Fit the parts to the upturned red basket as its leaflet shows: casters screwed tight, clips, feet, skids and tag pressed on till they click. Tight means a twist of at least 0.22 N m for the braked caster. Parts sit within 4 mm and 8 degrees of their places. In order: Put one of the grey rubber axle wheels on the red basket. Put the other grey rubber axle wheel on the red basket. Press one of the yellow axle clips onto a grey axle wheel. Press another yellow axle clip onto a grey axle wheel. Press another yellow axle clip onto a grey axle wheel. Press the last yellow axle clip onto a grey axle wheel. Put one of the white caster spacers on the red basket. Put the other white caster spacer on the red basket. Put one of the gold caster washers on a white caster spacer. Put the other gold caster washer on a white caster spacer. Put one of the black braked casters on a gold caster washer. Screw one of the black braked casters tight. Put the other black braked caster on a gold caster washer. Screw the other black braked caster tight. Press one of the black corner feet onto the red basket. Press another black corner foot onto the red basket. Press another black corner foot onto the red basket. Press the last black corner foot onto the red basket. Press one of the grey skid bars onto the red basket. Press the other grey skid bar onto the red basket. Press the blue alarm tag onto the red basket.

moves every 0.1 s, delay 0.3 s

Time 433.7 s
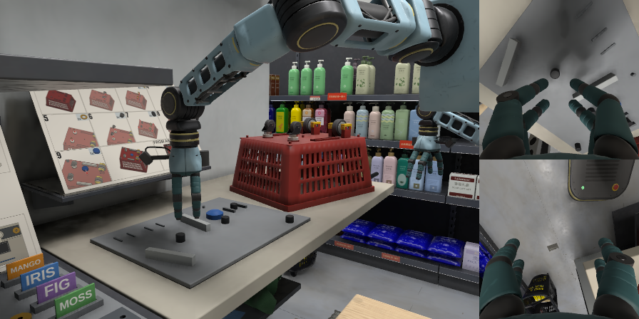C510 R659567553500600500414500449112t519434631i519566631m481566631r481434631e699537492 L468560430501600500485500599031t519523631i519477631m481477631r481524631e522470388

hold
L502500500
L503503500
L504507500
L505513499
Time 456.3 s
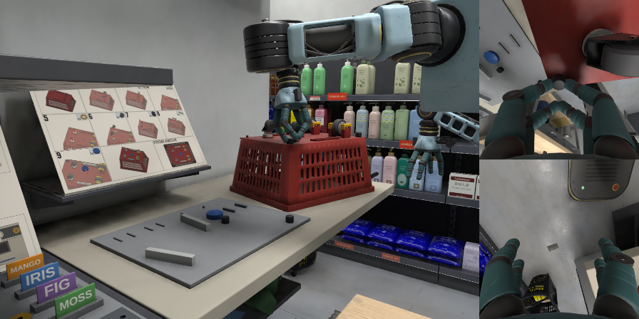C510 R660567553500600500414500449112t519434631i519566631m481566631r481434631e699537492 L534528493508597478592502540012t519514630i519485630m481495627r481505628e510478431

hold
Lt500491496i500516493m500511494r500489494
Lt499500500i500499500m500500501r500501500
Lt500502500i500498500m500498500r500502500
Lt500504500i500496500m500496500r500504500
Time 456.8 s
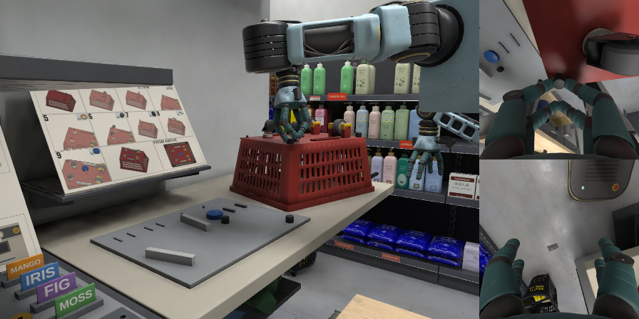C510 R660567553500600500414500449112t519434631i519566631m481566631r481434631e699537492 L534527492508597477592501540013t519514630i519485630m481494627r481505628e510478431

Lt500507500i500493500m500490501r500510501
L501499499t500508500i500492500m500488502r500512502
Lt500504501i500496501m500488503r500512503
Lr500508502
L501496500m500495501r500505501
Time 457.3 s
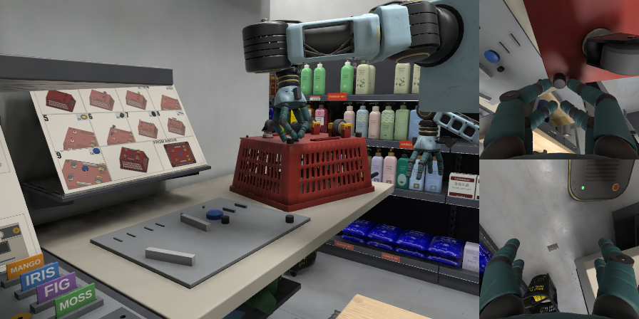C510 R660567553500600500414500449112t519434631i519566631m481566631r481434631e699537492 L534527492508597477592502540024t519520630i519480630m481488628r481512628e510478431

L501491500m500497501
L498482500r500502500
L492474500501500501500
L486466499505500502500i500499500m500499500
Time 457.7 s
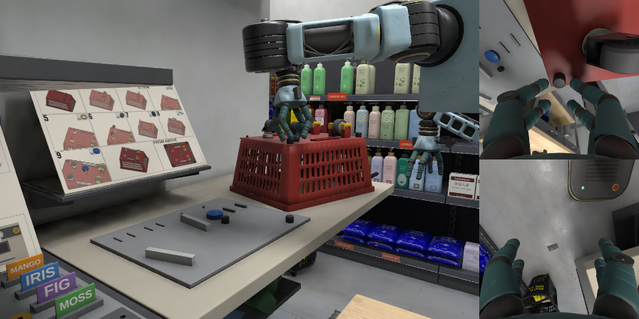C510 R660567553500600500414500449112t519434631i519566631m481566631r481434631e699537492 L534527493508597477592502540029t519523631i519477631m481479631r481521631e510477431

L481459498510500504500
L485456498512500504500
L495458498512500505500
L509468499511500504500
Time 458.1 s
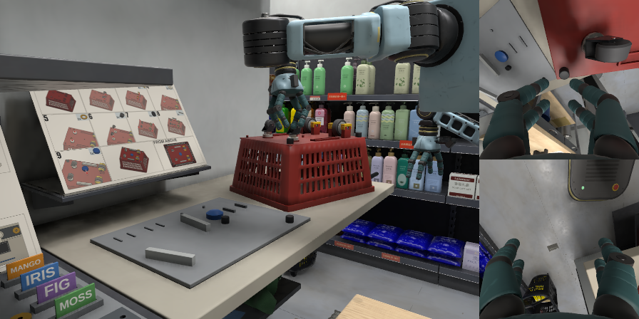C510 R660567553500600500414500449112t519434631i519566631m481566631r481434631e699537492 L530517493507598481592501540029t519523631i519477631m481477631r481523631e510475430

L523480499509500504500
L528491498506500502500
L526500498503500501500
L518504498
